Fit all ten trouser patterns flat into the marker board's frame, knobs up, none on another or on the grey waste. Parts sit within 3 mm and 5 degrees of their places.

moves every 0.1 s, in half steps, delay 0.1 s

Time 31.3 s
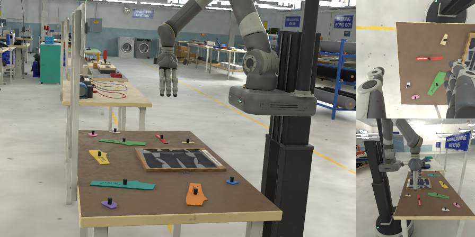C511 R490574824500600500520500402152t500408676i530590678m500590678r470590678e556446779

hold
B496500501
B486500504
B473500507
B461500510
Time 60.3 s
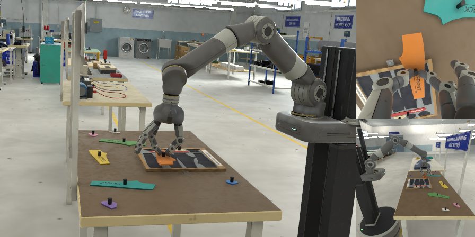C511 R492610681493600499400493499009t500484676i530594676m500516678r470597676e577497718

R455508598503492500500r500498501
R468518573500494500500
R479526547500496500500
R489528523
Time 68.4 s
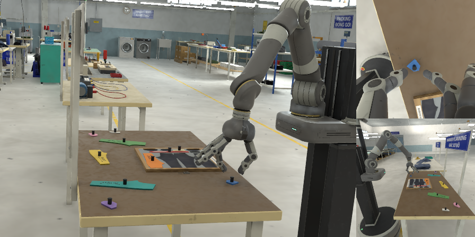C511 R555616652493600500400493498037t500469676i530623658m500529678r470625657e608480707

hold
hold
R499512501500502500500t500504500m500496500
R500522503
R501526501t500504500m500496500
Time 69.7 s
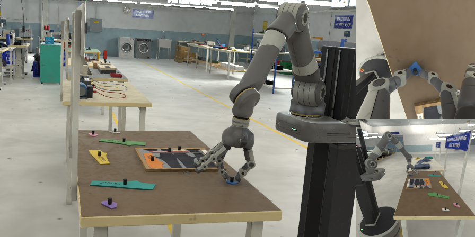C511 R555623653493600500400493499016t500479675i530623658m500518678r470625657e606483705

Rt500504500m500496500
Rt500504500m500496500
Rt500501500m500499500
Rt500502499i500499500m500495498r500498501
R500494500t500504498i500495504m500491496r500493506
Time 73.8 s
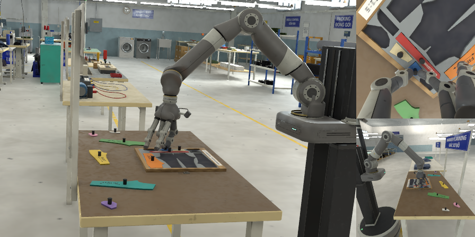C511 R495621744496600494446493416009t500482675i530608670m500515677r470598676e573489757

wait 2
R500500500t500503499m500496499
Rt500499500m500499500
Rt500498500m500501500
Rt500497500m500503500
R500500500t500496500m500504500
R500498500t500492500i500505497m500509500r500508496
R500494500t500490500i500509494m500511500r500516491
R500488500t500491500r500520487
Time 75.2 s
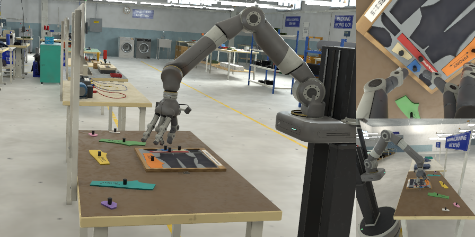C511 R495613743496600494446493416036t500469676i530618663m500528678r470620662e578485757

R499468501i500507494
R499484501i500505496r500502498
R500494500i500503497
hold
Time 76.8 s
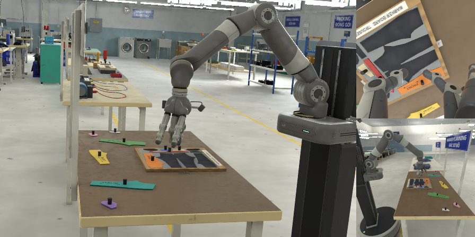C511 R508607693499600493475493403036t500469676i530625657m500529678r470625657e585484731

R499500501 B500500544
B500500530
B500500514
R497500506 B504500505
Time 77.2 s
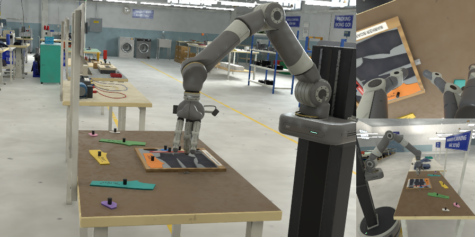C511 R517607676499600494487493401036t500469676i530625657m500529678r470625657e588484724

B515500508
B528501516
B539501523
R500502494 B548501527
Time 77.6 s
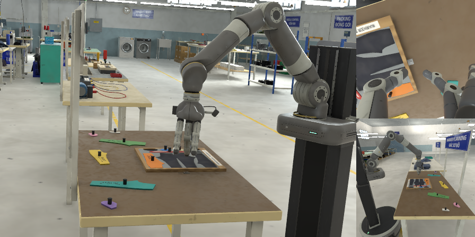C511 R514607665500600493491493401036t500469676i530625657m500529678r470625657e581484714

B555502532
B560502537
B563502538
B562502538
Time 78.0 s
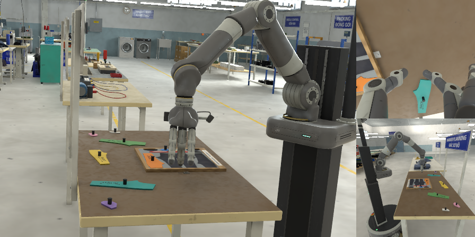C511 R507607632500600493501493400036t500469676i530625657m500529678r470625657e569484687

B558502536
B552502532
B545501527
B535501520
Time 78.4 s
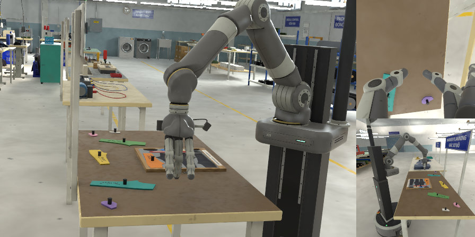C511 R505607599501600493512493401036t500469676i530625657m500529678r470625657e560484661

B523501514
R501496504 B510500506
hold
hold
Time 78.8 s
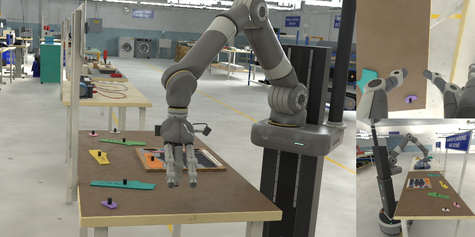C511 R504607589501600494515494401036t500469676i530625657m500529678r470625657e558484655

hold
hold
R500500500
hold
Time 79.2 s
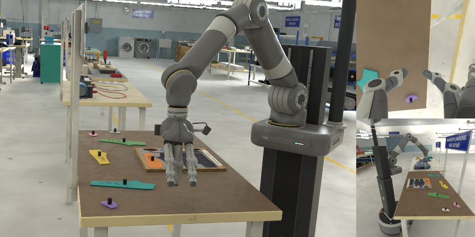C511 R504607589501600493515493401036t500469676i530625657m500529678r470625657e558484655

hold
R494500500500504500500
R484500499500510500500
R463500495500522500500
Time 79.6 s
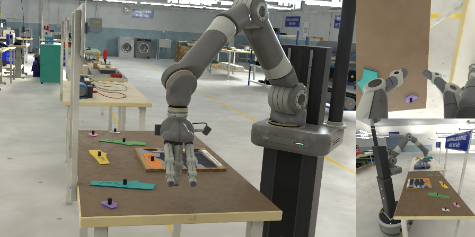C511 R503607589501600493513493401036t500469676i530625657m500529678r470625657e558484655

R440500492500536500500
R418500490500550500500
R405502489500560500500
R398506487499562501500
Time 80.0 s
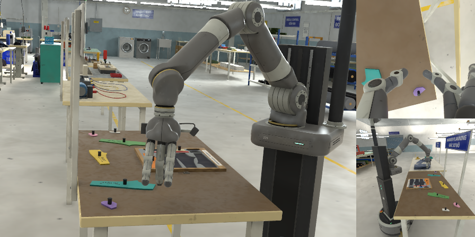C511 R488607587499600494481494402036t500469676i530625657m500529678r470625657e552492649

R397512489499562501500
R402522489499560501500
R411530488500554503500
R433532491500540503500
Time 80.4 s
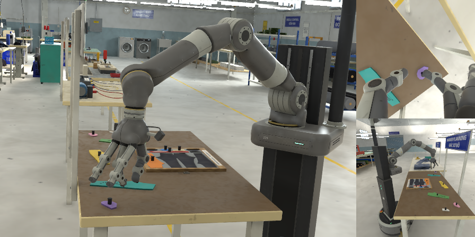C511 R466611584497600495438494421036t500469676i530625657m500529678r470625657e542509642

R456530493499526501500
R477520497499512501500
R492510500
hold
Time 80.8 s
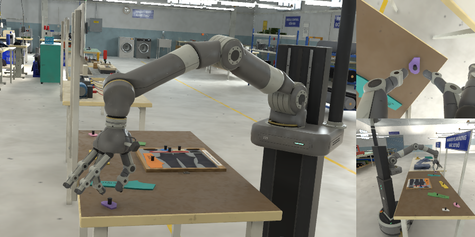C511 R458616583496600496426494433036t500469676i530625657m500529678r470625657e538518640

R501500501499500501500
R500500500
hold
R500502500t500504500m500496500
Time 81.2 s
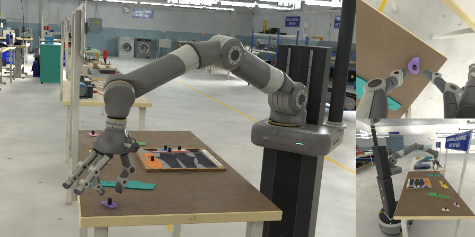C511 R457616583495600495426493433036t500469676i530625657m500529678r470625657e539517640

R500512500
R501522499t500504500m500496500
R501526499t500504500m500496500
R500524500t500504500m500496500
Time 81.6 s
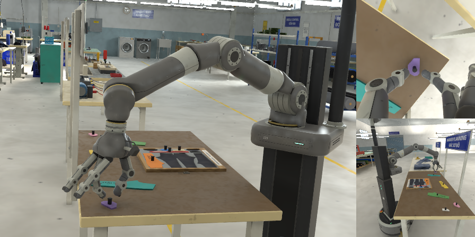C511 R458620583495600495426493433028t500473676i530625657m500524678r470625657e538519639

R500516500t500504500m500496500
R500508500t500504500m500496500
R501504501t500504500m500496500
Rt500504500m500496500
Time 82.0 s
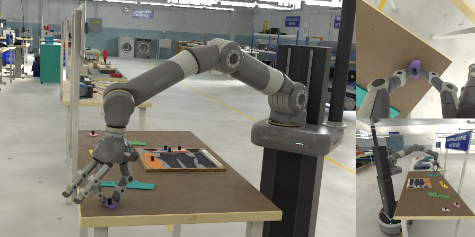C511 R458623583495600495426493433019t500477676i530625657m500520678r470625657e538520639

Rt500504500m500496500
Rt500504500m500496500
Rt500504500m500496500
Rt500504500m500495500
Rt500501499i500499501m500497498r500499501
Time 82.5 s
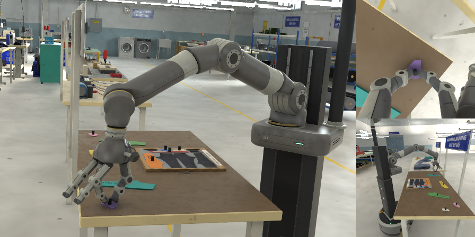C511 R458623583495600495426493433011t500482676i530625657m500516678r470625657e538520639

Rt500504498i500493506m500492496r500494505
Rm500492496r500493506
R500494500t500506498i500492506m500492497r500493506
R500484500i500492506r500492506
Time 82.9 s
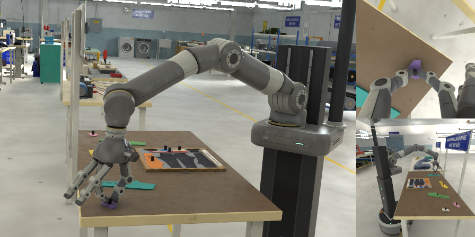C511 R458622583495600495426493433009t500482675i530618663m500515677r470618662e538519639

R500464500500502500500i500492506r500492506
R501450504i500492505r500492506
R505450521500508500500i500492505r500492505
R506460542500518500500i500492505r500492505
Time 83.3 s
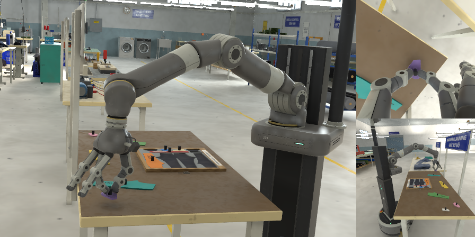C511 R458613585495600495424493435009t500482675i530608669m500515677r470610669e540513641

R509476573500528500500i500492505
R513490599500538500500i500492505r500494503
R516496616501544499500
R517498620501546499500i500496502r500496502
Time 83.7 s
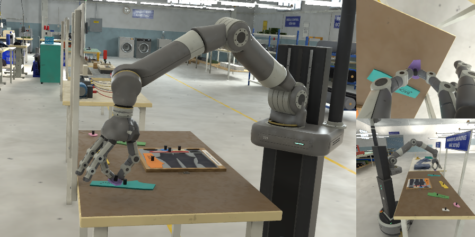C511 R461610606493600497409492459009t500482675i530600675m500515677r470601673e545499649

R517500620501548499500r500495502
R517500623501548499500
R517500623501546499500
R516500621501546499500i500498500r500497501
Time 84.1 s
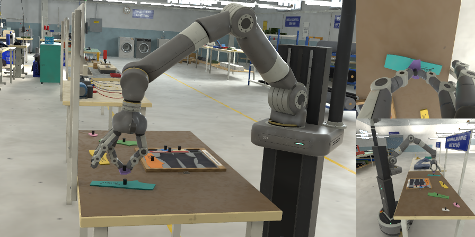C511 R465610636493600500400493499009t500482675i530597676m500515677r470596675e550489657

R517500620501546499500
R517500620501548499500
R516498621500548500500
R516498621500546500500
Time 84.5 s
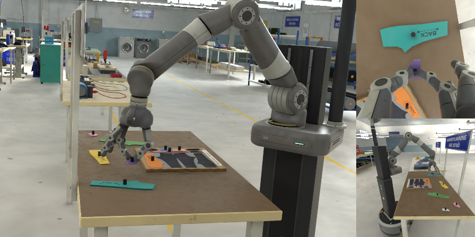C511 R468610660493600501405493531009t500482675i530595676m500515677r470595676e553483665

R517500623501546499500
R516500621501546499500
R517500620501546499500
R517500620503548500500
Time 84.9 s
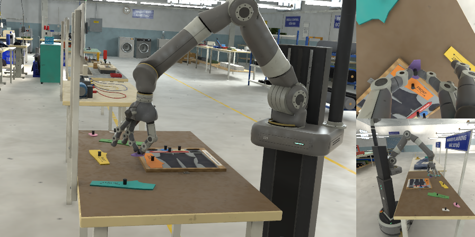C511 R472610687495600504422493563009t500482675i530595676m500515677r470595676e553480672

R516500621503548500500
R516500621500546500500
R516500621500546500500
R516500621501546499500
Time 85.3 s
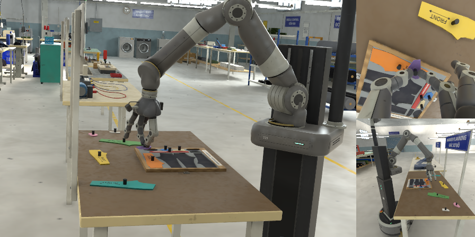C511 R476610715496600506450493587009t500482675i530595676m500515677r470595676e550481678

R516504613501544499500
R514508603501540501500
R510518579501530501500
R508526549503518500500
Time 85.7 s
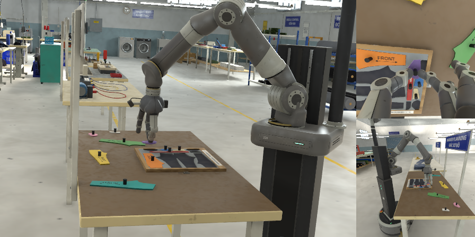C511 R479612737498600506478493597009t500482675i530595676m500515677r470595676e544484685

R503530523503508500500
R502526507
R501518501500500500500
R500510500
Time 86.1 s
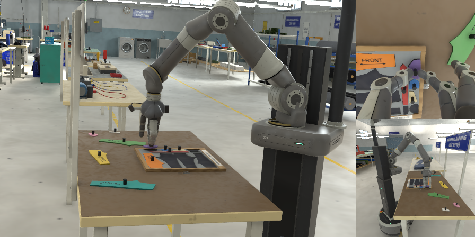C511 R480618740499600507482493598009t500482675i530595676m500515677r470595676e540487686

hold
hold
hold
R501502499500506500500
R501504499500512500500
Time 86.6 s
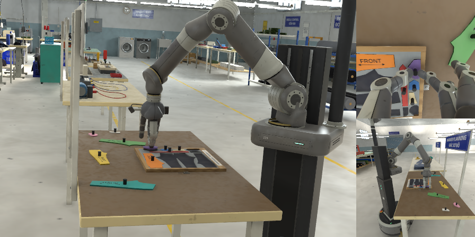C511 R479618740499600507483493598009t500482675i530595676m500515677r470595676e540488686

R500506500
R500508500
R500508500
R500508500
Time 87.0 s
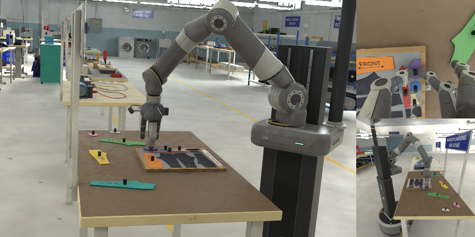C511 R480620740499600507487493599009t500482675i530595676m500515677r470595676e539489686

R500506500
R500504500
hold
hold
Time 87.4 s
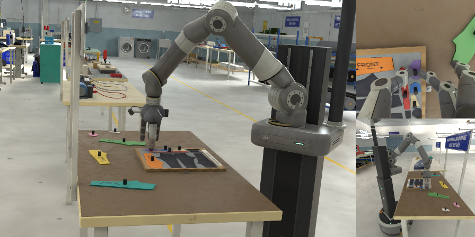C511 R479621740499600507487493599010t500482675i530595676m500515678r470595676e538489686

Rt500504499i500499501m500495499
Rt500501500i500499500m500498500
R500498500t500499500i500500499m500501500
Rt500498500i500501500m500502500
Rt500496500i500501500m500503500
Rt500495500m500504500
R500494500t500489500i500514493m500511500r500514493
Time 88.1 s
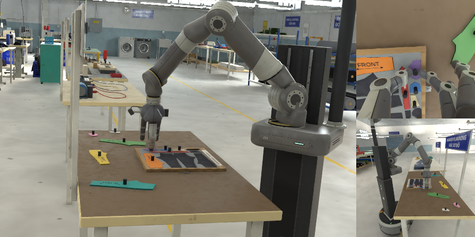C511 R479621740499600507487493599015t500480676i530596676m500518678r470595676e538489686

R500486500i500520489r500517491
R497470503500502500500i500520488m500508500r500521488
R492456511t500496500i500514490r500517488
R475460529500504500500i500510491m500502500r500513490
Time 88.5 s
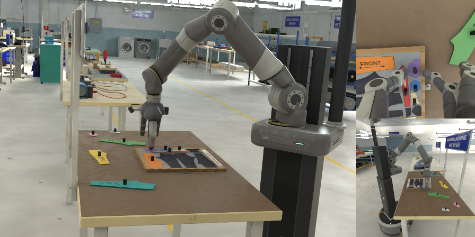C511 R479616741499600507488493599034t500470676i530615665m500528678r470614666e541487686

R458472546500508500500i500508493r500508493
R443486562500510500500
R434496573500512500500
R430502577500512500500r500501499
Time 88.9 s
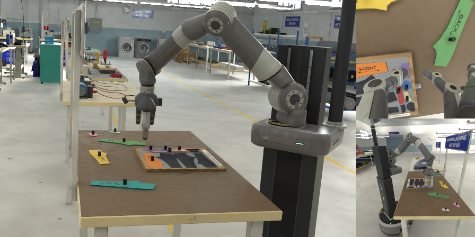C511 R469610752500600507494493600037t500469676i530624657m500529678r470624658e533495692

R430504577499512501500
R432510573499510501500
R439516566500510503500
R454522550500508503500
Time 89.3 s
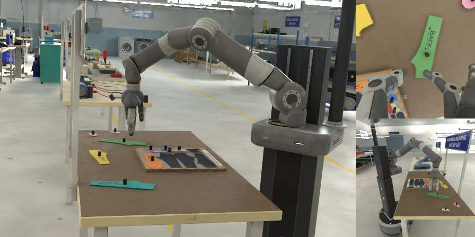C511 R452613770501600507504493600037t500469676i530624657m500529678r470624657e522511705

R471520533500504503500
R486514514
R494508503
R500502500501500501500
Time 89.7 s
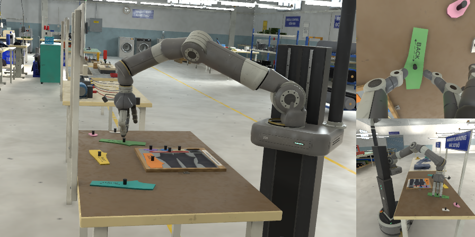C511 R448616775501600506506494600037t500469676i530624657m500529678r470624657e520517710

hold
hold
R500500500
R500502500t500504500m500496500
